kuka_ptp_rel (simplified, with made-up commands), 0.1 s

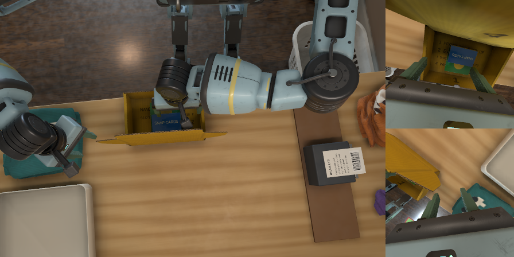R joints 118 68 -92 105 101 -84 -16, 473 -349 177, -1 20 -98, 79 -60 -13, 51. L joints 119 -5 -102 99 -95 79 -72, 376 -105 115, 13 0 -99, 6 -100 1, 103. Torso joints 421. Base. Camera 552 -72 942, -15 1 -99, 2 100 0

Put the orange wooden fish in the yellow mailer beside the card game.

R: PTP_REL {A1 0.07, A2 0.05, A3 0.04, A4 0.05, A5 0.02, A6 -0.05, A7 0.01}
L: PTP_REL {A1 0.93, A2 3.84, A3 -0.87, A4 4.46, A5 0.22, A6 -0.91, A7 0.66}
